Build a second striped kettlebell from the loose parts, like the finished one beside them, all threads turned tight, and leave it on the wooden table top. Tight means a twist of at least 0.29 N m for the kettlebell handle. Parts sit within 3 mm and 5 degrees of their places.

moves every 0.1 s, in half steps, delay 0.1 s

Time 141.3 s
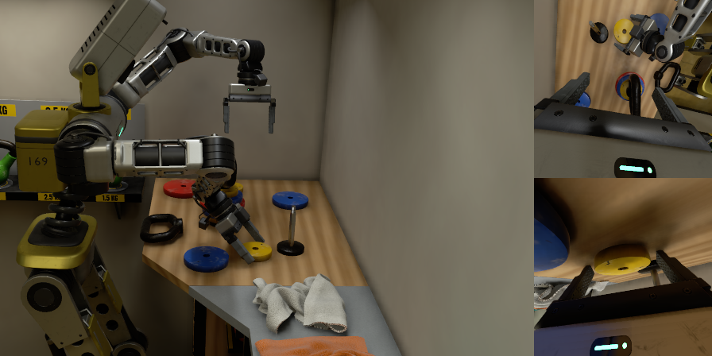C520 R504700655565574486522500598110e477617605 L494627690503598479401500485110e439580750

R500500500500500500460
R500500500500500500460
R500500500500500500460
R500500500500500500490
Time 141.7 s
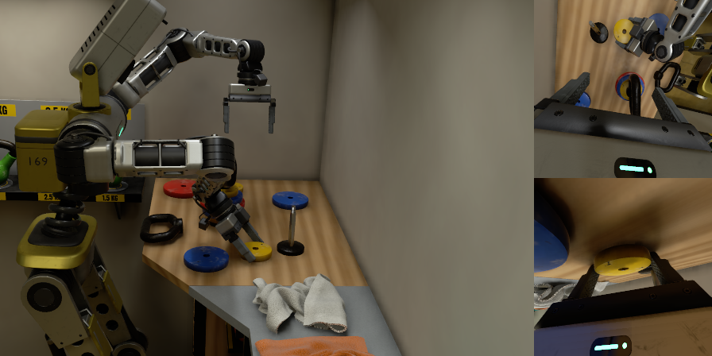C520 R504700655565574486521500598088e477617605 L494627690503598479401500485110e439580750

R500500500500500500490
R500500500500500500490
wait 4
R500484500
R500464500500498500500
R502438501500490498500
R499420502500482498500
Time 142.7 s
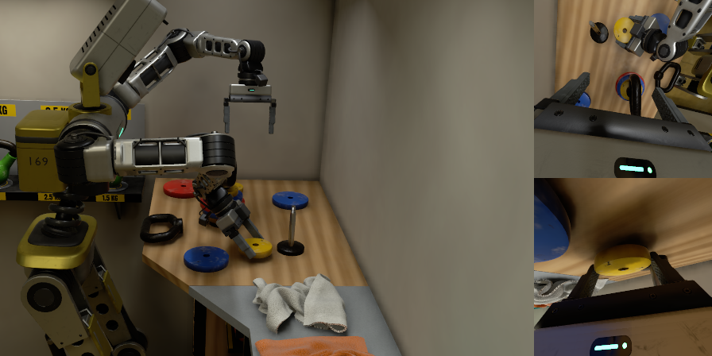C520 R504695655565575487520500598088e477615604 L494627690503598479401500485110e439580750

R503406503501474498500
R508400506501468498500
R512398507500466498500e480426449
R519402510500466498500e476434452
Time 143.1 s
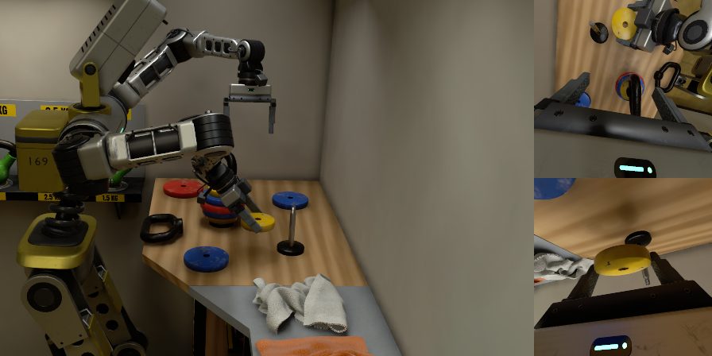C520 R505676656566575501498500600088e475601594 L494627690503598479401500485110e439580750

R539418518500466498500
R560438527500468498500
R578464535500468498500
R583488538502466500500
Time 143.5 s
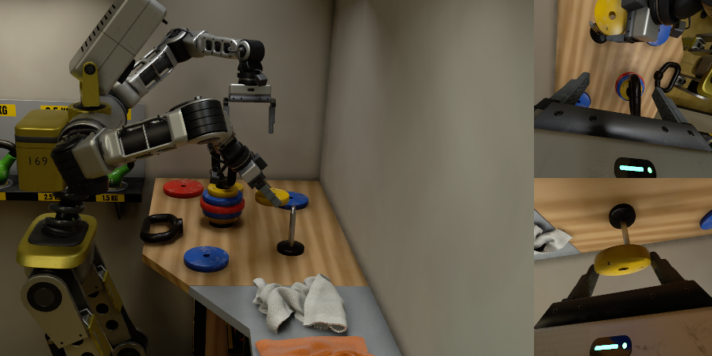C520 R515660660564575518473500596088e472591585 L494627690503598479401500485110e439580750

R566512530502470500500
R545526518500476498500
R521520510500486498500
hold
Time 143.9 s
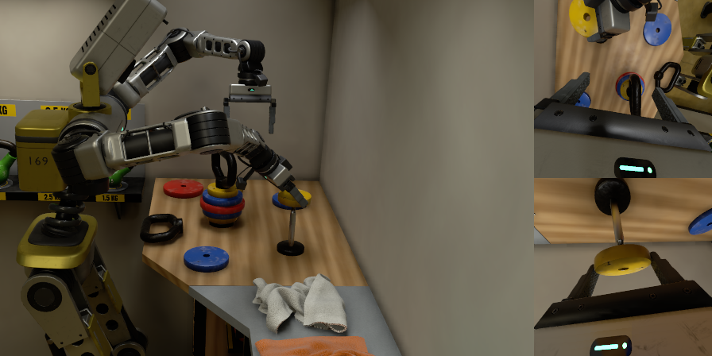C520 R529664666559575531454500589088e474597585 L494627690503598479401500485110e439580750

hold
hold
R498496500
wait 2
R496496501
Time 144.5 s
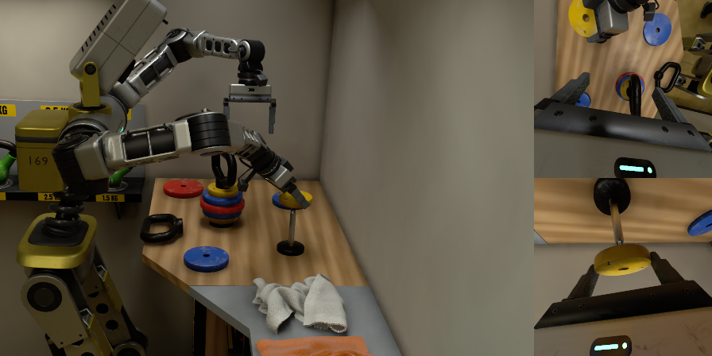C520 R529665666559575531453500588088e474598586 L494627690503598479401500485110e439580750

hold
hold
hold
R498498499
R496502499
